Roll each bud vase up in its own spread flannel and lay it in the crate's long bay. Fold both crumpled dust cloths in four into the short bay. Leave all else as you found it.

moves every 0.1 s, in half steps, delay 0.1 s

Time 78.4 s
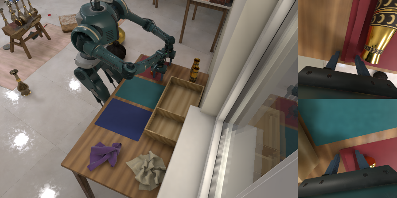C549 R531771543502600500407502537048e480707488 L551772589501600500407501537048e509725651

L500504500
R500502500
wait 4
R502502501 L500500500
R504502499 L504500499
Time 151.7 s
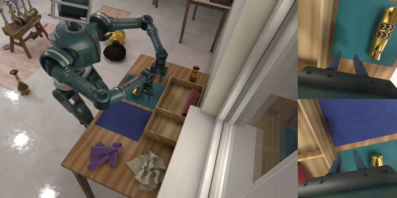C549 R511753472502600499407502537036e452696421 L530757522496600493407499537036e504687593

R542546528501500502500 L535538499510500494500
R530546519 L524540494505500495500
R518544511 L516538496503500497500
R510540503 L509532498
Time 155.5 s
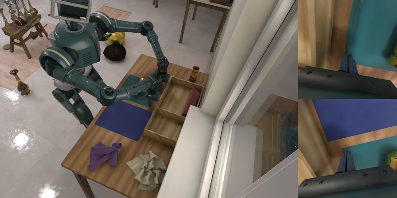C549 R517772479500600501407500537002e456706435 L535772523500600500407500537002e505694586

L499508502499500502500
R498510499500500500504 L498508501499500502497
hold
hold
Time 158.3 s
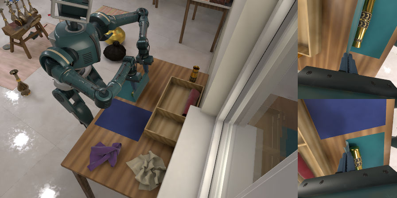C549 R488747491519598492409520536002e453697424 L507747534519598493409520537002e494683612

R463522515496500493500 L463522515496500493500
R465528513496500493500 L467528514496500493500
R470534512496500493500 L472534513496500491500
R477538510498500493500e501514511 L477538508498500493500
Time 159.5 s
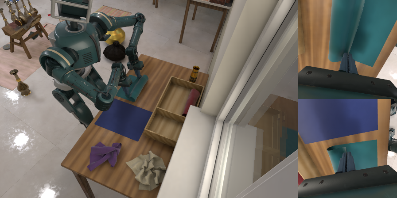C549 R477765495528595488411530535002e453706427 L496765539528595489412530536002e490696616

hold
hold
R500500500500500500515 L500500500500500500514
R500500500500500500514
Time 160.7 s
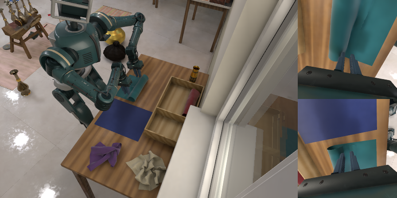C549 R476763495528595489411530535016e453705427 L495763539528595489412530536016e489694617

R498470501504500507500 L498472501506512508500
R500466500507500514500 L502470501509518511500
R500468500507500514500 L502472499509520511500
R502476501505502512500 L500478500508516510500
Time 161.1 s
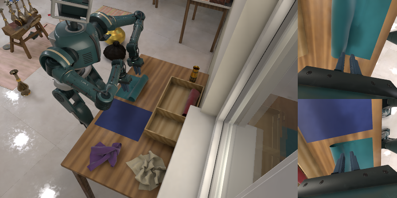C549 R476756496521597492409522536016e453702425 L495756539521597491414522547016e490691617

R502486501502500507500 L500488500505510505500
R501494498501500504500 L500494500503504503500
hold
R500500500
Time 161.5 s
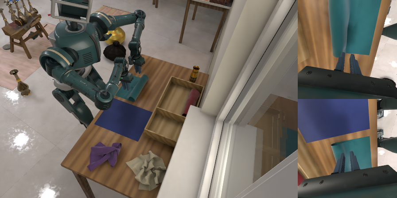C549 R476754496516598494409518537016e453701425 L494754539516598493417517553016e490690616

hold
hold
R498500493 L502500492500504500536
R496498482 L502500484502508501500
R492494467 L504498470504516501500
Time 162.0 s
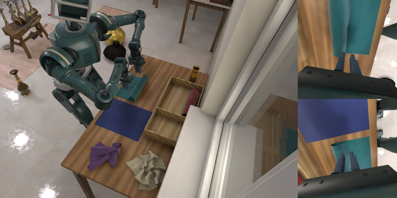C549 R476754495516598493409517537016e452701423 L495754538516599493418517554021e492690615

R488492453 L508496456504524501500
R485492442 L508496446504528501500
R484490436501500502500 L507496442506530502500e537494440
R483488431 L508494440506532502500
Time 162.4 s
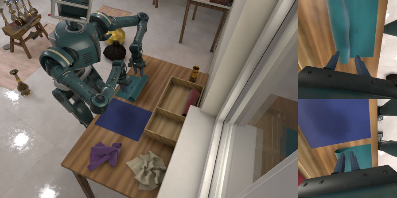C549 R473752484516598494409517537016e445700412 L496753529514599494428514568052e499690603

R482488431 L510494441506532502500
R482490431 L509498444506530502500
R483490433499500502500 L509502451506524502500
R483488433 L509508459501516502500
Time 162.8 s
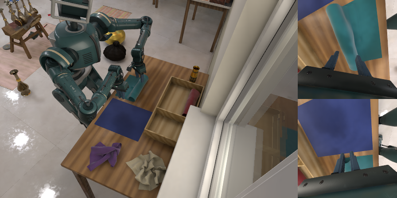C549 R469750469515599494408516537016e433697400 L498753516511599496445509583052e504690590

R483488431e436476454 L509512465499508502500
R483490431499500502500 L509516474500504500500
R483490433 L509518475
R485490440501500502500 L510518480
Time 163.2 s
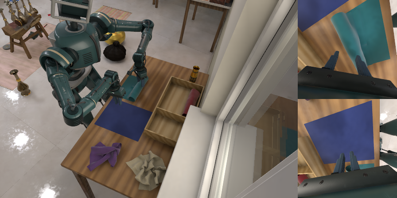C549 R466747455514599494408515537016e419692391 L501755510510599496450508586052e506691584

R486492446 L509514482
R490494460 L506510487
R494496478 L503506490
R498498491 L501504496
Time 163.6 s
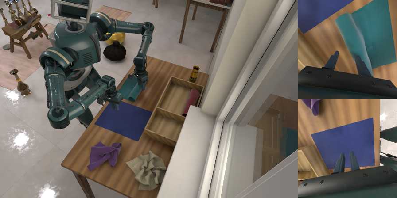C549 R463746445514599495408514537016e410691388 L502758506510599496450508586052e506693581

hold
hold
hold
L500502500
L500506500
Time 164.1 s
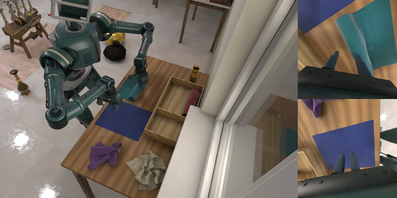C549 R463745444513599495408514537016e409691388 L502758506510599496450509586052e506693581

L500510500
hold
L500506500
hold
L498504501
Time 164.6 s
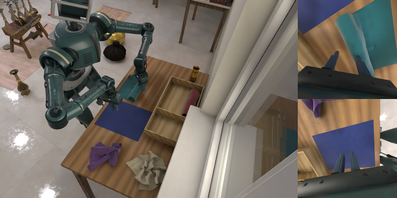C549 R463745444514599495408514537016e409691388 L502759506510599496450508586052e506693580

L491502504
R501500498 L486504507
L483504508
L481506507
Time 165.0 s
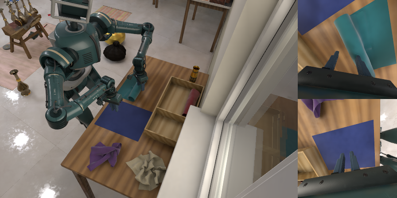C549 R463745444513599495408514537016e409691388 L500759507510599496451508586052e506694581

L481506507
L483506508
L483506508
L483506508
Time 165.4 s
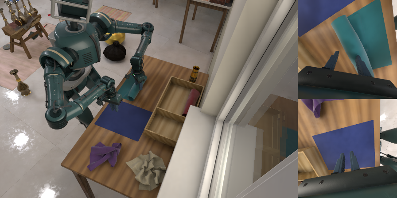C549 R463745444513599495408514537016e409691388 L497759508510599496450508586052e506694582

L483506508
L483504508
L483504508
L483506508
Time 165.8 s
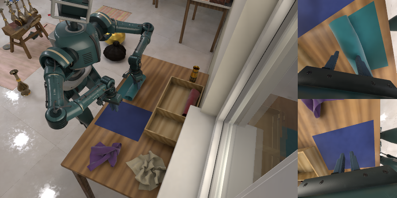C549 R463745444513599495408514537016e409691387 L493759509510599496450509586052e505695583

L483506508
L483508508
L483508508
L485506508
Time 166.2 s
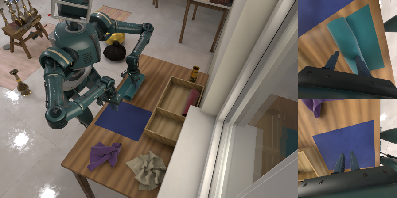C549 R463745444513599495408514537016e409691387 L489760511510599496450508586052e505695583

L485504508
L483504508
L484502506
L484498506
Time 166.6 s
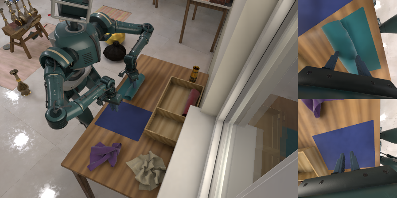C549 R463745444513599495408514537016e409691388 L486761512510599496450508586052e505696584

L484500506
L486502507
L484502506
L483502508
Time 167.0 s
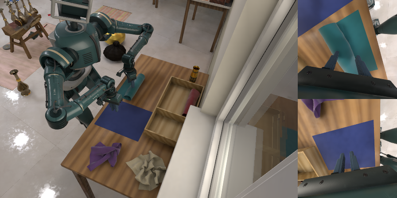C549 R463745444513599495408514537016e409691388 L482761514510599496450508586052e505697584

L483504508
L484504506
L484502506
L484504506
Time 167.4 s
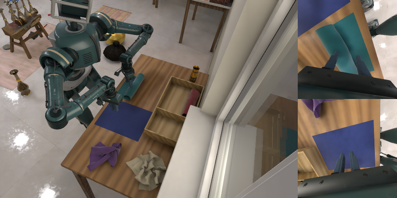C549 R463745444513599495408514537016e409691388 L479761515510599496450509586052e505698584

L483504508
L483504508
L483504508
L484504506
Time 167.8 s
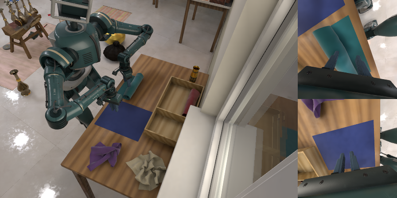C549 R463745444513599495408514537016e409691388 L475762517510599496451509586052e504699584

L486502507
L484502506
L484502506
L484504506
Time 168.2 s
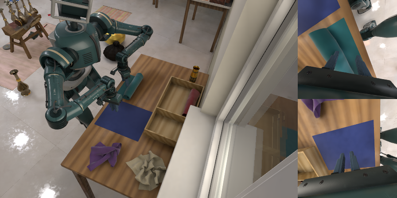C549 R463745444513599495408514537016e409691388 L472762518510599496450508586052e504701584

L484504506
L484502506
L484502506
L484506506
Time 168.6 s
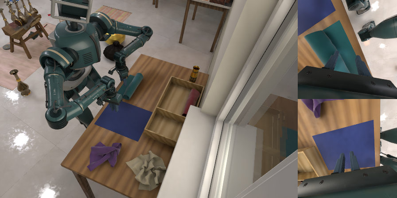C549 R463745444513599495408514537016e409691388 L469763519510599496450508586052e504702583

L484506506
L488504505
hold
hold
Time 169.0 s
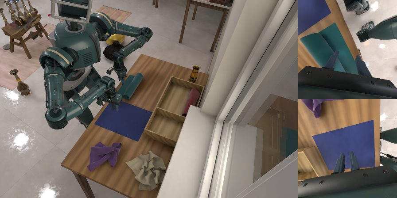C549 R463745444513599495408514537016e409691388 L466764520510599496451508587052e503704582

hold
L504492499500500500494
L509482498500498500500
L516470494499496502494
L523464492499492502494
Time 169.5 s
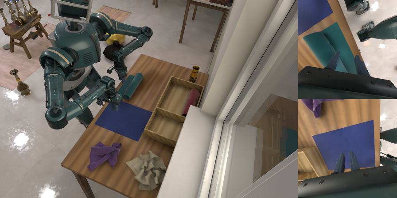C549 R463745444513599495408514537016e409691388 L467761520510599496450508586046e504702583

L530470488498484501500
L537480485498478501500
L544488483498476501500
L546492482498478501500
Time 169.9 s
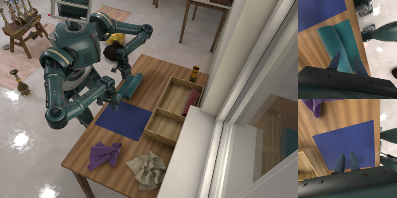C549 R463745444513599495408514537016e409691388 L474755517509599496439509579040e504699584

L547498480498484499500
L549502480e503488497
L546504482
L544508483500500500500
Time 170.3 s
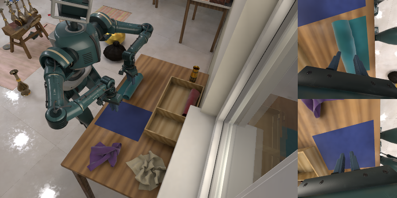C549 R463745444513599495408514537016e409691388 L486755512510599496432509573040e505697585

L535512487
L522516489
L512514493
L507510498
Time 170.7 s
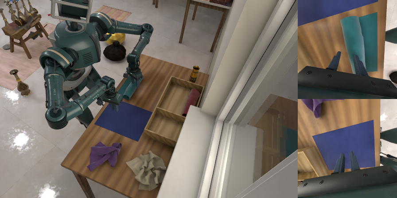C549 R463745444513599495408514537016e409691388 L491758510509599496432509573040e505698584

hold
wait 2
L500502500
L500506500
L500508500
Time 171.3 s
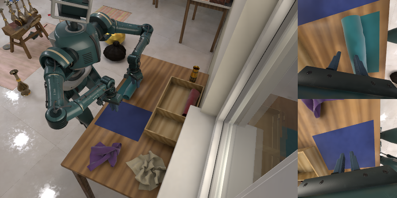C549 R463745444513599495408514537016e409691388 L492759510510599496432510573040e505698584

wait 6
L500502500
hold
hold
L498504501
L493504502
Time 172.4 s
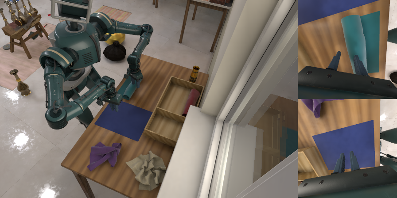C549 R463745444513599495408514537016e409691388 L492759510509599496432509573040e505698584

L488504505
L486504505
L486506507
L486506507
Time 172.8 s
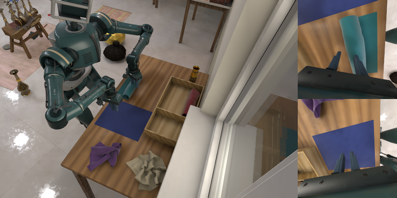C549 R463745444513599495408514537016e409691388 L489759511510599496432510573040e504699584

L486506507
L486506507
L484506506
L484506506
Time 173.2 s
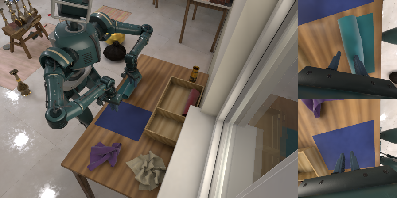C549 R463745444513599495408514537016e409691388 L487759512510599496432509573040e504699585

L486506505
L488506505
L488506505
L486506507
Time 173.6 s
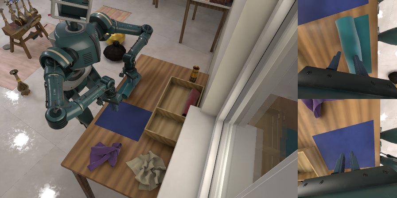C549 R463745444513599495408514537016e409691388 L484759513510599496432509573040e504700585

L486506507
L488506507
L488506507
L488508505
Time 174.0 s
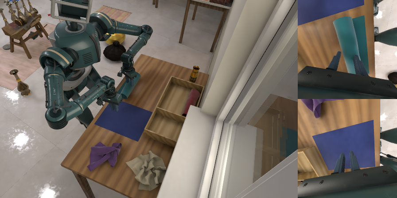C549 R463745444514599495408514537016e409691387 L481760514510599496432509573040e504701585

L488506505
L488504505
L488502505
L488500505
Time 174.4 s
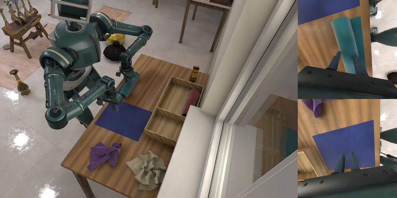C549 R463745444513599495408514537016e409691388 L478760515510599496432509573040e504702585

L488500507
L486502507
L486502505
L486502505
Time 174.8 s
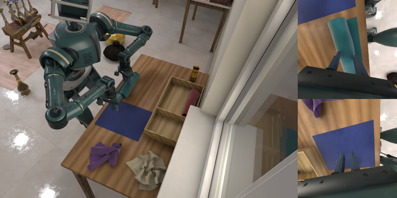C549 R463745444513599495408514537016e409691388 L475761517510599496432509573040e503703585

L488504505
L488504505
L486504507
L486504507
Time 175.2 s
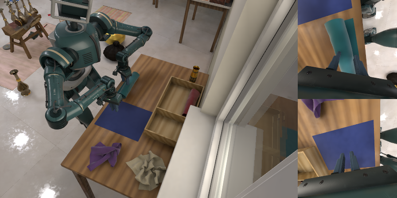C549 R463745444513599495408514537016e409691388 L473761518510599496432510573040e503704585

L486504507
L486506507
L486506507
L486506507
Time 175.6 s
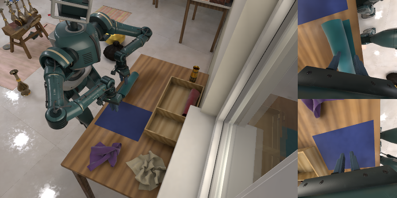C549 R463745444513599495408514537016e409691388 L470761519511599496432510573040e503704584

L486506507
L486506507
L488504505
L488504505
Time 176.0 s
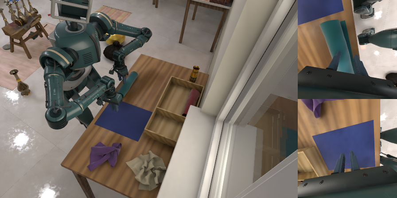C549 R463745444513599495408514537016e409691388 L467761520510599496432510573040e503706584

L491504504499500502500
L493504502
hold
hold
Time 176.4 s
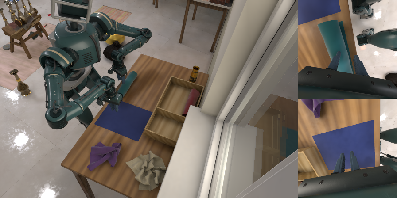C549 R463745444513599495408514537016e409691388 L465761521510599495432510573040e502706584

hold
L502494501
L502488499
L504480499501498502500
L507474498501496502500
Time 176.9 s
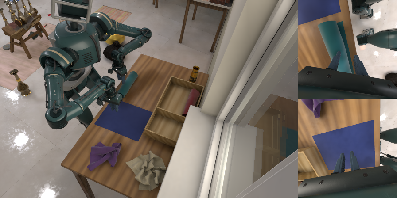C549 R463745444513599495408514537016e409691388 L465760520509599496432510573040e503705584

L506482500
hold
L500500500
hold
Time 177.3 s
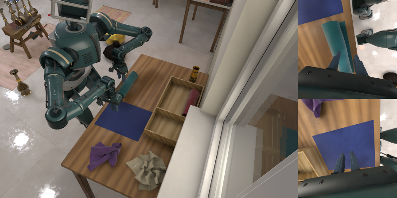C549 R463745444513599495408514537016e409691388 L466756520509600496431509572040e503704584

L500498500502500501534
L506496500504492507500
L515494500507484512500
L519496499510478517500
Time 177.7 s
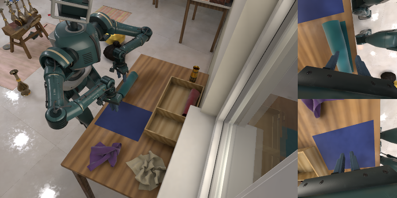C549 R463745444513599495408514537016e409691388 L468756520504600499427503568059e503703585

L519498499511476520500
L519500499511474520500
L518502501511474520500
L518504501509476519500
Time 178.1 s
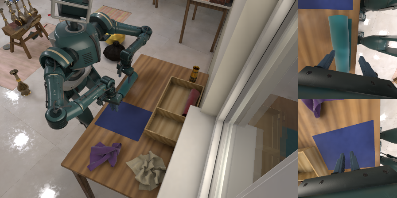C549 R463745444513599495408514537016e409691388 L472755520489599507416487552074e503703586

L521504499510476517500
L521506498510478515500
L520512495507484512500
L514520495504490507500
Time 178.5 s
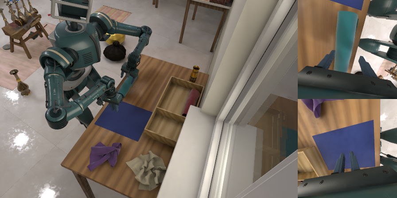C549 R463745444513599495408514537016e409691388 L476757520476596511411474538074e502704587

L507526498
L499530502
L495532503500500500500e498508501
L493530502
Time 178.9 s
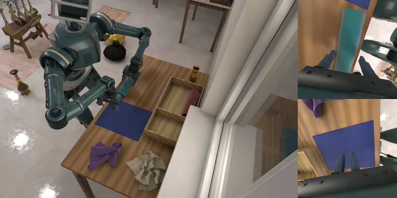C549 R463745444513599495408514537016e409691388 L476763520474596511411472535074e502706587

L493526502
L493520502
L496512501
L498506501
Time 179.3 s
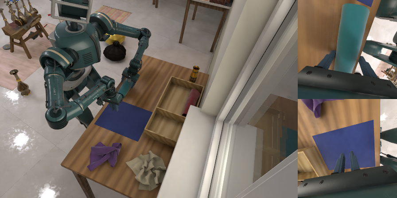C549 R463745444513599495408514537016e409691388 L475767520474596511411472535074e501708587

hold
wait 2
L500500500500500500494
hold
L500500500500500500494
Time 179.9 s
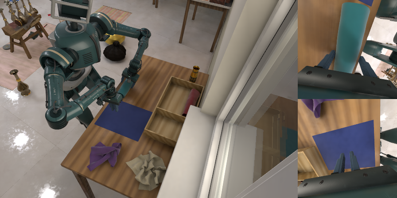C549 R463745444513599495408514537016e409691387 L475768520474596511411472535069e501708587

L500500500500500500494
hold
L500500500500500500494
hold
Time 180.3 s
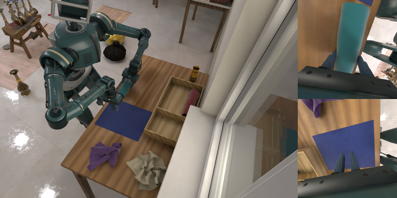C549 R463745444513599495408514537016e409691387 L475768520474596511411472535058e501708587

L500500500500500500494
hold
L500500500500500500494
hold
L500500500500500500494
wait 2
L502498499499500498500
